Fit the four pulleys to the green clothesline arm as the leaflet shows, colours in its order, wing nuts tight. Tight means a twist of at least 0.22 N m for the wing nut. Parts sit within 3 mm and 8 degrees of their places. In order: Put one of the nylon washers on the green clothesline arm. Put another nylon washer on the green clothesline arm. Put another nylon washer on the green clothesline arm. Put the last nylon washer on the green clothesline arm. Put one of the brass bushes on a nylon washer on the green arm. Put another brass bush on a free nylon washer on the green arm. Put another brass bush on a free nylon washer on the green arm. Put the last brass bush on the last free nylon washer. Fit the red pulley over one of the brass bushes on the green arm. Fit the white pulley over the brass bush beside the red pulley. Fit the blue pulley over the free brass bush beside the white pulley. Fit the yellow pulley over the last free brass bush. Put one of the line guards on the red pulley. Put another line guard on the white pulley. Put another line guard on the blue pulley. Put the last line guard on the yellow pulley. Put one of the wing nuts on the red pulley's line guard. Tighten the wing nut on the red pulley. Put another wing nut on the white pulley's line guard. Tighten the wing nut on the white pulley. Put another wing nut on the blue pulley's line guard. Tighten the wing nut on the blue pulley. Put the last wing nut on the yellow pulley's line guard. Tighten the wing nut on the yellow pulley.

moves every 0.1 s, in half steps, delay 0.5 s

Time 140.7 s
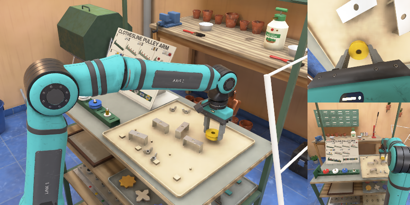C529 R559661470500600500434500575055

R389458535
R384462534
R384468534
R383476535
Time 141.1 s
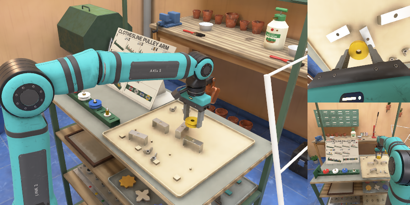C529 R539651476501600500434500575055

R382484537
R382490537
R382496537
R382502537
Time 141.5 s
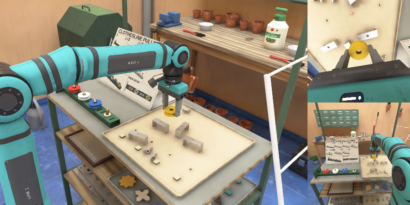C529 R518645482501600500434501575055

R382506537
R382510537
R383510535
R385512537
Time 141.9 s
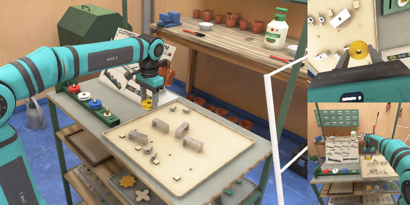C529 R500643488501600500434501575055

R394518532
R412526527
R443530516
R472528507
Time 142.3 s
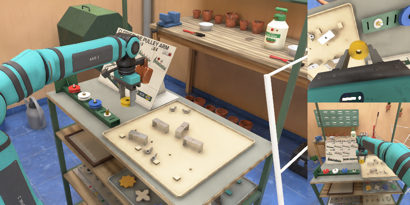C529 R476645496501600500434501575055

R490518502
hold
hold
hold
